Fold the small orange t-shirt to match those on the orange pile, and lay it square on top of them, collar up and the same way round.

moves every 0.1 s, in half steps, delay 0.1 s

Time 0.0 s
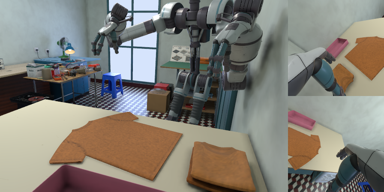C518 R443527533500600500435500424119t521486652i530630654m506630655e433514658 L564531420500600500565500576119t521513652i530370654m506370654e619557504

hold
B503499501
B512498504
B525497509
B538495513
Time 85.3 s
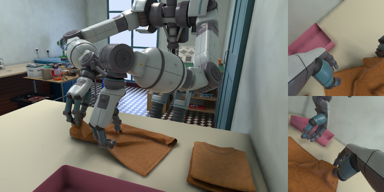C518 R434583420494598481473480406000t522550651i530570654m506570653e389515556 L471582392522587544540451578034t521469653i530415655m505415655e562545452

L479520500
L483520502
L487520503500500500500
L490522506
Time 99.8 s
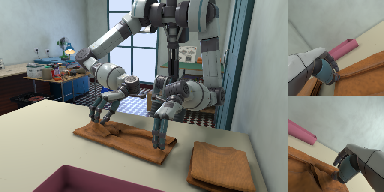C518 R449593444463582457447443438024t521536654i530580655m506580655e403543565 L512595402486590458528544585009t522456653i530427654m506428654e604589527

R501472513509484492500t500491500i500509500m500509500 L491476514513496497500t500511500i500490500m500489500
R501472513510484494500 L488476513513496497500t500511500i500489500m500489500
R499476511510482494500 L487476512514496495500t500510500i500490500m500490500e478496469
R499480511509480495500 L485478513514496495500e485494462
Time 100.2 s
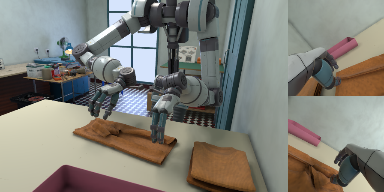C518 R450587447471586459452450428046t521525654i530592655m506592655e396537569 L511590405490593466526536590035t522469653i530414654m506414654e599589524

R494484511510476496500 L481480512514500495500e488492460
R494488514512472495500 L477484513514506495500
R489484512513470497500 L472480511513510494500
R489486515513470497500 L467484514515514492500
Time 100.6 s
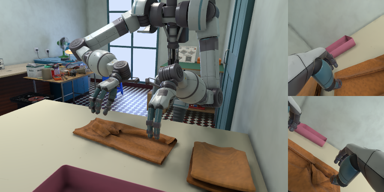C518 R450584450480590461463456418048t521524654i530592655m506593655e390528575 L508586408493597475527526593048t522476653i530408655m506408654e596588517

R488486513511468498500 L457484514515516492500
R486488515511468498500e466438531 L452482513515518492500e470488449
R485490516513468497500 L445482514513518494500e477482438
R485488516513470497500 L443484514514516495500e471480440
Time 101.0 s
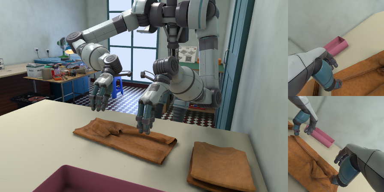C518 R448581453489593465482464409048t521524654i530592655m506593655e383517581 L500583412496599485538515591048t522476653i530408655m506408654e590586508

R485488513513470497500 L438484512516516494500
R485490513513468497500 L437486513516516494500
R485494513513468497500 L435486515513516494500e453478453
R485496513514468498500 L435488515513516494500e471470437
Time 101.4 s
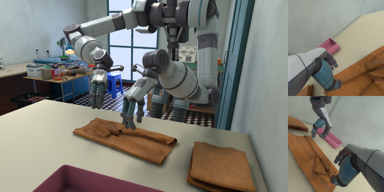C518 R446579456497596472502472404048t521524654i530592655m506593655e378505585 L488580415500600495549504587048t522476653i530408655m506408654e582582497

R488496511514468498500 L438490515513518494500e472468439
R491496508513470499500 L443496514514518495500
R493496507511470498500 L445498517513522497500
R493498507510470499500e495416461 L448498517509526498500e480476462
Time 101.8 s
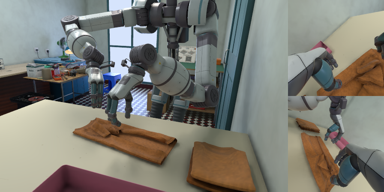C518 R444579459503598480523480405048t521524654i530592655m506593655e375492585 L475579418505600504559494580048t522476653i530408655m506408654e575576486

R491500505508470500500 L451498517504530499500e500470449
R496500504507470505500 L454498514501534499500e501472456
R498502504507470505500e512404438 L454502517501536501500e489480472
R497502505507470505500e518400430 L454500517500534503500
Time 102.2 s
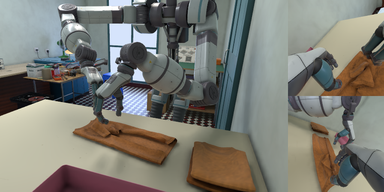C518 R443579461506599486543485411048t521524654i530592655m506593655e375475577 L465578422509599507574489566048t522476653i530408655m506408654e572571478

R495502507508474503500e521416436 L459502515500530503500
R494502502505480503500e517450458 L467502511500526500500
R497500500505482503500 L471498510500522500500
R500504503505480503500 L468500515501524501500
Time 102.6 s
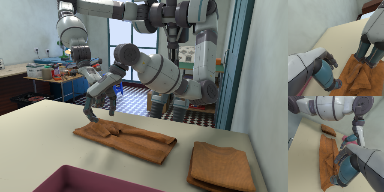C518 R442579462505599490558489420048t521524654i530592655m506593655e378460566 L457579425509599505587489548048t522476653i530408655m506408654e569568475

R500508508505474503500 L462504518501530501500
R497504505504472504500 L455500516500536500500
R497504503505470503500 L457498514500538500500
R501508501505470503500 L462502515501536501500e482478476
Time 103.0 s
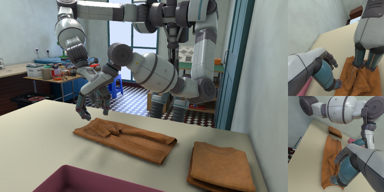C518 R442579463503600494571494430048t521524654i530592655m506593655e377469569 L449579428510599503595489529048t522476653i530408655m506408654e564565472

R501510501505470503500 L467502514501536504500e494472466
R500508500505470503500 L469502514501536504500e495470464
R500508500505470503500 L471502512501536507500
R501508501505478503500 L471506512501534507500
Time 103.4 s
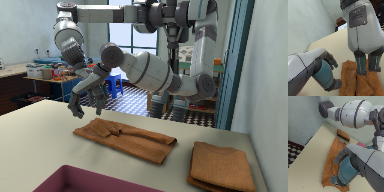C518 R442581463502600498585498447048t521524654i530592655m506593655e377476567 L442579431509600500599491504048t522476653i530408655m506408654e561559466

L471506512501534507500
L474504513502536506500
R499500501500500500500 L477508513502536506500
L478510511502536506500
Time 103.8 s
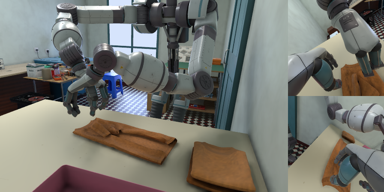C518 R442582463500600500589500455048t521524654i530592655m506593655e378478564 L436580434505600499598495479048t522476653i530408655m506408654e557556464

L480510510501534507500
L485506508502526506500
L493502504
hold
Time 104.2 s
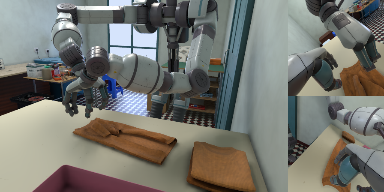C518 R442582463500600500590500456048t521524654i530592655m506593655e378478564 L431582436500600500590500457048t522476653i530408655m506408654e553554463

L500500500500500500500
hold
Rt500501500i500498500m500498500
R500508500t500499500i500501500m500500499e502496496 L500508500t500501500
R501518499i500501500 L501518501
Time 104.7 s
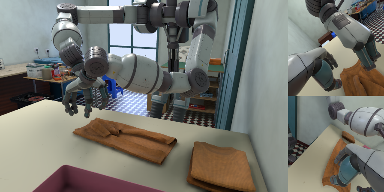C518 R442582463500600500590500455047t521524654i530592655m506592655e378478564 L431582436500600500589500455048t522476653i530408655m506408654e552554463

R503526497i500501500m500501500 L503528503
R503534497 L503534503
R503538495 L503538503
R503540495 L501540504
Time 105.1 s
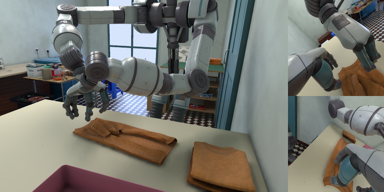C518 R442587463500600500590500456049t521523654i530593655m506593655e379480563 L431587436500600500589500455049t521477653i530408655m506408654e553555464

R504540496e505518488 L502540506
R503538497e505514488 L502538506
R504534499499500501500 L503534503
R504530499 L503530503
